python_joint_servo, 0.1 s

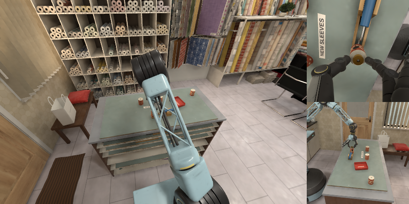R joints -16 43 -27 93 23 52 155, 767 -29 959, -4 0 -100, -99 -10 4, 39, tips 0 -33 176, 30 125 157, 0 30 178, -30 125 157. Torso joints 531. Base. Camera 22 181 1692, 74 -21 -64, -27 -96 0
arm.servo_j([-0.286, 0.758, -0.473, 1.628, 0.402, 0.900, 2.699])
arm.gripper.move(0.039)
arm.move_thumb(0.000, -0.033, 0.176)
arm.move_index(0.030, 0.125, 0.157)
arm.move_middle(0.000, 0.030, 0.178)
arm.move_ring(-0.030, 0.125, 0.157)
torso.move(0.531)
base.move(0.000, 0.000, 0.000)

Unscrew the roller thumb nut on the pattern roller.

arm.servo_j([-0.283, 0.753, -0.470, 1.633, 0.409, 0.900, 2.700])
arm.move_index(0.030, 0.126, 0.157)
arm.move_middle(0.000, 0.029, 0.178)
arm.move_ring(-0.030, 0.126, 0.157)
